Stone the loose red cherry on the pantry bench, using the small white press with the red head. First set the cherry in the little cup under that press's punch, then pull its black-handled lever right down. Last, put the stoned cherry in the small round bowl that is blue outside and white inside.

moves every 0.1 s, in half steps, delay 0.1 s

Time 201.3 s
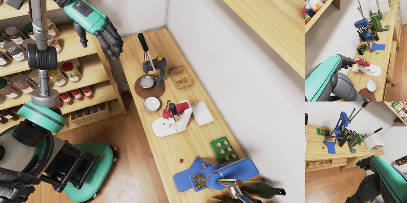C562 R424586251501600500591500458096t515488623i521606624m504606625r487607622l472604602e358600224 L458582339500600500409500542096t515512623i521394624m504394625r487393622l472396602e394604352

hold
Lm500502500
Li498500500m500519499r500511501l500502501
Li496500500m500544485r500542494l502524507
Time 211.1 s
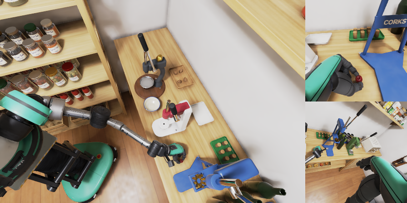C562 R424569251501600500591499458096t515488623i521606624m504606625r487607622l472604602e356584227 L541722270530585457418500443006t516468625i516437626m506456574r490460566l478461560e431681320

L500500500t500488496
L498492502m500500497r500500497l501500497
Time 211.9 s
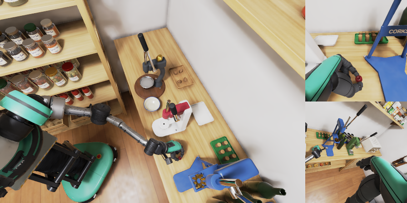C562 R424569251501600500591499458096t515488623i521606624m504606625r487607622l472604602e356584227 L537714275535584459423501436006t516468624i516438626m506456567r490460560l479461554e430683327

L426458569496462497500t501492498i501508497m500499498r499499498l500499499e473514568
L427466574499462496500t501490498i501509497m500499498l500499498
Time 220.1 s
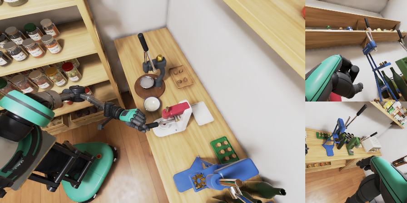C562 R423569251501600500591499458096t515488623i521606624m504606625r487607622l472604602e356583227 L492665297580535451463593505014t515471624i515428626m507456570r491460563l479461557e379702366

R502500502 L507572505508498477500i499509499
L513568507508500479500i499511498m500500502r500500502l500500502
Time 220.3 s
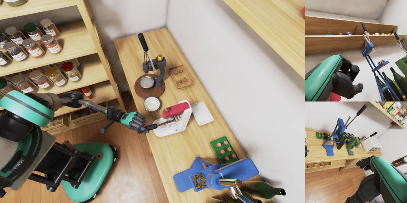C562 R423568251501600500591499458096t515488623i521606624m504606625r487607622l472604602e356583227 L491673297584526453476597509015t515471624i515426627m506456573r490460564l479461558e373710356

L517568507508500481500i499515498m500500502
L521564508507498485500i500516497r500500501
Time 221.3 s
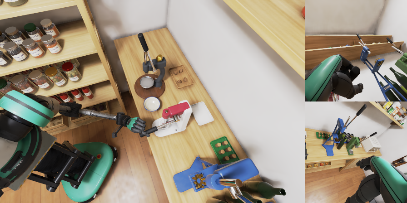C562 R422568251501600500591499458096t515488623i521606624m504606625r487607622l472604602e356583227 L493687297588509453499598517013t515472624i514430626m506456573r490460566l478461559e373715346

Li502523494m500500504
Li503523493
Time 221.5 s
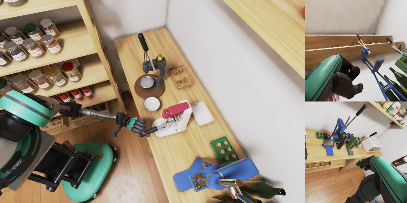C562 R422568251501600500591499458096t515488623i521606624m504606625r487607622l472604602e356583227 L493687297588509453499598518013t515472624i515431626m507457573r490460566l478461559e373715346

L517520509t500503500i502520494m499500505
L513506507498498512500t500509500i501515494
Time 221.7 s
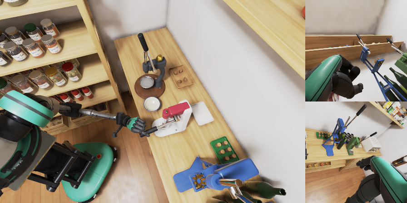C562 R422568251501600500591499458096t515488623i521606624m504606625r487607622l472604602e356583227 L493687297588509453499598518013t515472624i515431626m507457573r490460566l478461559e373715346

L507486505494498519500i501514495
L499458504490498529500i501512495
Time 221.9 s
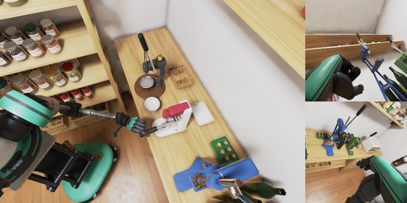C562 R423569251501600500591499458096t515488623i521606624m504606625r487607622l472604602e356584227 L493686297587514453493598516017t515478624i515434624m506458572r490460566l478461559e372714348

L491432502487498536500i500508496m500498506
L493418503484498540500i500506497
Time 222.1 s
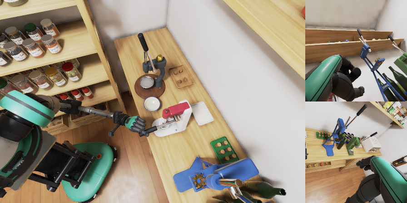C562 R423569251501600500591499458096t515488623i521606624m504606625r487607622l472604602e356584227 L493681297586519453486598514019t515480624i516435624m506458573r490460566l478461559e372713351

L499416504484498540500i499505498m500497506
R504500503 L507418507487498538500i499505498
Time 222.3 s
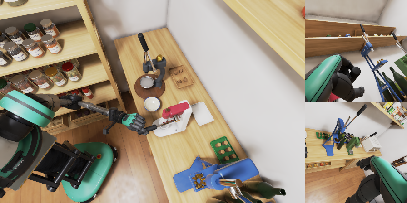C562 R423569251501600500591499458096t515488623i521606624m504606625r487607622l472604602e356583227 L492672297583528452472596508020t515480624i516433624m506457574r490460566l478461559e374709358

L513418509487500538500i499504499e567416578
L520418512487500538500i499504499
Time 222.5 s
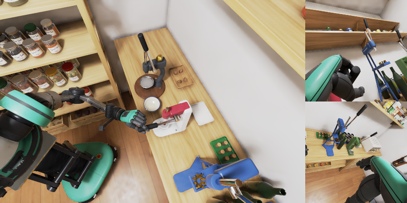C562 R424569251501600500591499458096t515488623i521606624m504606625r487607622l472604602e356583227 L493664297579537451460592504022t515480624i515431624m506456575r490460566l478461559e379702365

L528418513487498538500i499504499
L536420515487498538500i499504499m500500503
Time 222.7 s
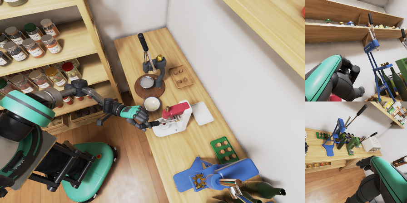C562 R424569251501600500591499458096t515488623i521606624m504606625r487607622l472604602e356584227 L496654299572546448445584499023t515480624i515429625m506456576r490460566l478461559e391687376

L544424517487500538500i499504499m500500502
L549430520487500538500i499503499
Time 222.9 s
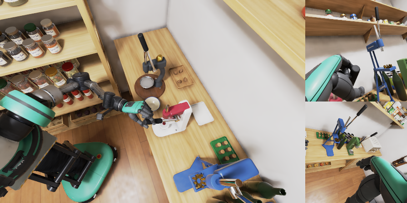C562 R424569251501600500591499458096t515488623i521606624m504606625r487607622l472604602e356584227 L500646301565553445435576495023t515480624i514429625m506456577r490460566l478461559e397675380

L555436521489498537500m500500501
L559442523489498537500i500503500m499500500
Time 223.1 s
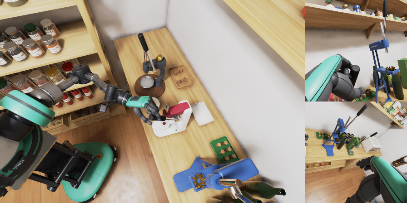C562 R424569251501600500591499458096t515488623i521606624m504606625r487607622l472604602e356584227 L504641302559557443427568493023t515481624i514429625m506456577r490460566l478461559e400668381

L560448526489498535500i500502500
L556452529488498530500i500501500m500500499e507346487
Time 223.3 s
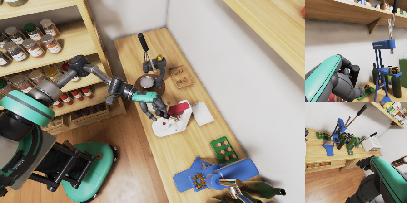C562 R424569251501600500591499458096t515488623i521606624m504606625r487607622l472604602e356584227 L510636304552562441419558490023t515481624i514429625m506456577r490460566l478461559e403653383

L547454531491498525500e506386477
L528456536492498519500m500500498
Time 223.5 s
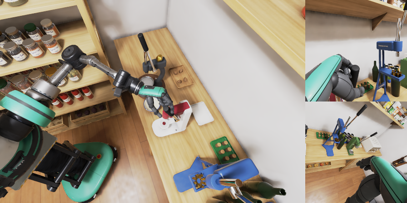C562 R424569251501600500591499458096t515488623i521606624m504606625r487607622l472604602e356584228 L516632307544565438413548488024t515481624i514427625m506456576r490460566l478461559e404631380

L509456538496498511500i500502500
L492462539497498506500
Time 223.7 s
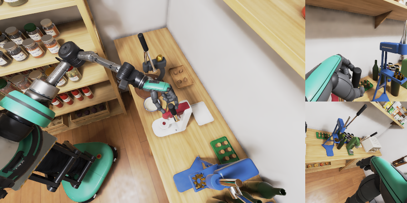C562 R424569251501600500591499458096t515488623i521606624m504606625r487607622l472604602e356584227 L518628311541566437411543486024t515481624i514427625m506456575r490460566l478461559e404628380

L481470537498496502500i501502500m500501499
L469496545497486506500i500499500
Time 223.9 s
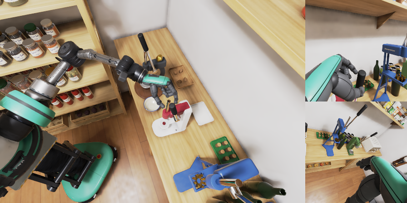C562 R424569251501600500591499458096t515488623i521606624m504606625r487607622l472604602e356584227 L516625314541566437411542486023t515481624i515429625m506456575r490460566l478461559e404629380

L462520550498474510500i500498500
R500500500 L460540547496466511500
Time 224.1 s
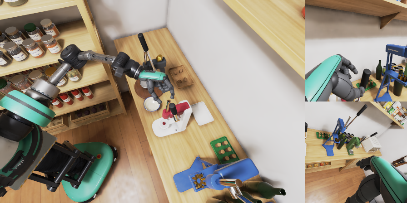C562 R424569251501600500591499458096t515488623i521606624m504606625r487607622l472604602e356584227 L513625319544566439411540480023t515481624i515428625m506457574r490460566l478461559e403635382

L462552542495464513500i500498500
L465564534495462515500
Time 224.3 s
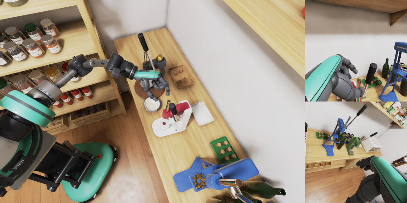C562 R424569251501600500591499458096t515488623i521606624m504606625r487607622l472604602e356584227 L509629324548567443412536468024t515481624i515427625m506457574r490460566l478461559e404651382

L466572526497462516500
L471580515497462516500e482548497
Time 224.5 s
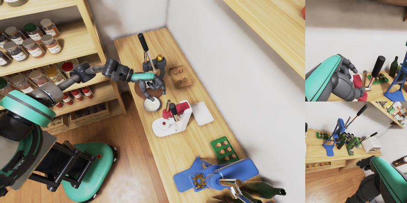C562 R424569251501600500591499458096t515488623i521606624m504606625r487607622l472604602e356584227 L506636327552568449416531456024t515481624i515426625m506457574r490460566l478461559e405663380

L477588506497462516500e484532499
L485594495495462515500e490518500
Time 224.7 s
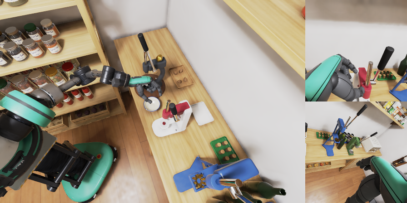C562 R424569251501600500591499458096t515488623i521606624m504606625r487607622l472604602e356584227 L503644329555570455421526445024t515481624i515426625m506457574r490460566l478461559e403669379

L492600486495462515500e496508501
L500604480495464515500e508488500
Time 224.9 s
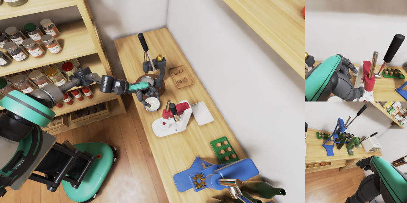C562 R423569251501600500591499458096t515488623i521606624m504606625r487607622l472604602e356584228 L501657328557573462430520431024t515481624i515426625m506457574r490460566l478461559e402671379

L503604474495464513500
R500500498 L506604471493462513500
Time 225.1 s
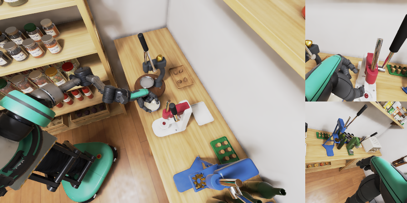C562 R424569251501600500591499458096t515488623i521606624m504606625r487607622l472604602e356584227 L502665326558574466436516425024t515481624i515426625m506457574r490460566l478461559e402671379

L510602469493462513500
L515602466493462513500
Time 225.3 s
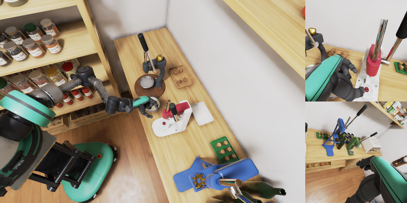C562 R424569251501600500591499458096t515488623i521606624m504606625r487607622l472604602e356584227 L502676324559576473446512416024t515481624i515426625m506457574r490460566l478461559e405669378

L516602460493466513500
L515586462494470511500
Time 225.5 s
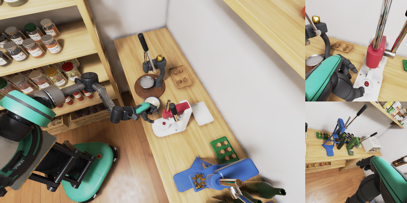C562 R424569251501600500591499458096t515488623i521606624m504606625r487607622l472604602e356584227 L504689319559578480460507409024t515481624i515426625m506457574r490460566l478461559e412678367

L512568470494476509500
L508548477497482506500
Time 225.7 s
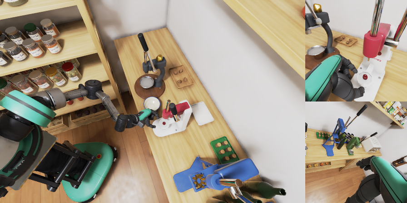C562 R424569251501600500591499458096t515488623i521606624m504606625r487607622l472604602e356584227 L506695317558580483467504406024t515481624i515426625m506457574r490460566l478461559e414681363

L505534485497488504500
L503518493498494502500
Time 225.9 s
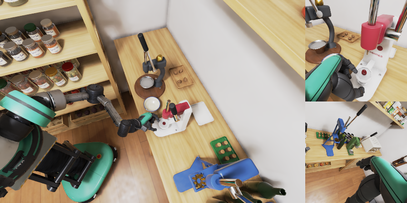C562 R424569251501600500591499458096t515488623i521606624m504606625r487607622l472604602e356584227 L506699315558581486472503404024t515481624i515426625m506457574r490460566l478461559e416685358

hold
hold
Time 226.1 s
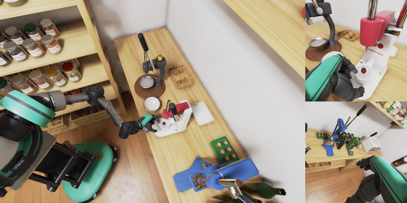C562 R424569251501600500591499458096t515488623i521606624m504606625r487607622l472604602e356584227 L507701314557581486474502404024t515481624i515426625m506457574r490460566l478461559e416686356

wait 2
L518502512t500497500i500502500
L538504524t500495500i500504500
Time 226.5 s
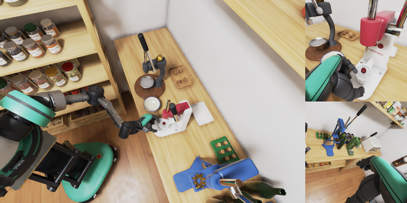C562 R424569251501600500591499458096t515488623i521606624m504606625r487607622l472604602e356584227 L507701314557581486474502404024t515481624i515426625m506457574r490460566l478461559e416686356

L551510530500498500500t500495500i500504500
L547516529t500496500i500504500
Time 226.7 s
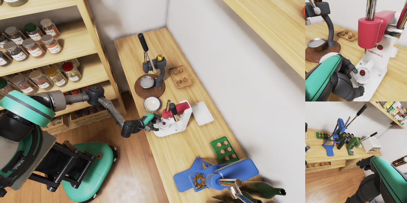C562 R424569251501600500591499458096t515488623i521606624m504606625r487607622l472604602e356584227 L510701316557581486474502404021t515478624i515427625m506457574r490460566l478461559e417686356

L531520520500500500500t500496499i500504499
L513518509t501486497i501514497m500500498r500500498l501499498
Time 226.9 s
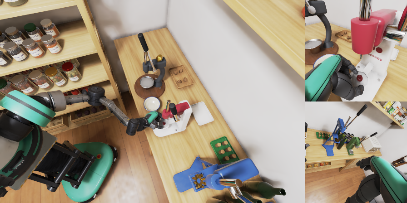C562 R424569251501600500591499458096t515488623i521606624m504606625r487607622l472604602e356584227 L516704320557581486474501403017t515475624i515430625m506457574r490460566l478461559e418686354

L500518500t500499500i500501500m500499500r500500501l501500500
L496516497t501491498i501509498m500499499r500500499l500500499
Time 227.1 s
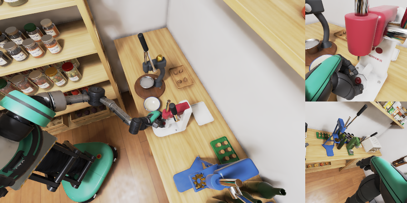C562 R424569251501600500591499458096t515488623i521606624m504606625r487607622l472604602e356584227 L517705321557581486474501403011t515471623i516434624m506457574r490460566l479461559e418686354

L496512499t499506502i499495502m500500501r500500501l500500501
L500506500i499496501m500500501
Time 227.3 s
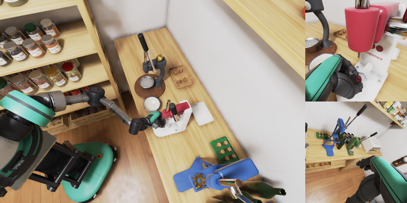C562 R424569251501600500591499458096t515488623i521606624m504606625r487607622l472604602e356584227 L517707320557581486474502403007t516468623i516437624m506456573r490460565l479461559e417687355

Lt499507501i499495501e502494502
Lt498507501
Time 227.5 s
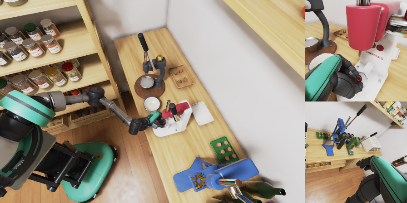C562 R424569251501600500591499458096t515488623i521606624m504606625r487607622l472604602e356584227 L517707321557581486474502403009t516470624i515434625m506457574r490460566l479461559e417687355

Lt498507500
Lt498499500i500501500
